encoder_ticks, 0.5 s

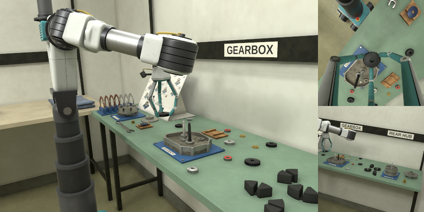R joints 67 54 -78 143 75 -96 73, 383 -150 129, 1 0 -100, 97 23 1, 52, tips 0 -31 199, 31 17 200, -26 17 199. Torso joints 396. Base. Camera -118 -1145 416, 43 88 -22, 89 -45 -6
2812,2660,1159,3671,2899,952,2882,52,0,-31,199,31,17,200,-26,17,199,396,0,0,2048

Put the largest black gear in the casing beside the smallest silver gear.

2817,2800,1230,3633,2971,971,2979,37,0,-14,195,4,1,191,-3,6,191,396,0,0,2048
